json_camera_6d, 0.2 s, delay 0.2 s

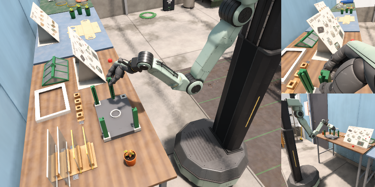R -161 -69 1091, -58 72 39, -28 -63 73, 16, tips 19 36 149, 31 71 151, 8 72 150, -13 52 67. Base. Camera 857, -6 -74 -67
{"arm": {"position": [-0.161, -0.069, 1.091], "rotation": [-0.767, -0.312, -0.560, -0.278, -0.625, 0.729], "gripper": 0.016, "thumb": [0.019, 0.036, 0.149], "index": [0.031, 0.071, 0.151], "middle": [0.008, 0.072, 0.150], "ring": [-0.013, 0.052, 0.067]}, "base": [0.000, 0.000, 0.000]}

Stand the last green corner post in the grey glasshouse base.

{"arm": {"position": [-0.117, -0.092, 1.131], "rotation": [-0.766, -0.316, -0.560, -0.274, -0.628, 0.729], "gripper": 0.001, "thumb": [0.023, 0.060, 0.142], "index": [0.028, 0.058, 0.146], "middle": [0.008, 0.063, 0.146], "ring": [-0.013, 0.052, 0.067]}, "base": [0.000, 0.000, 0.000]}
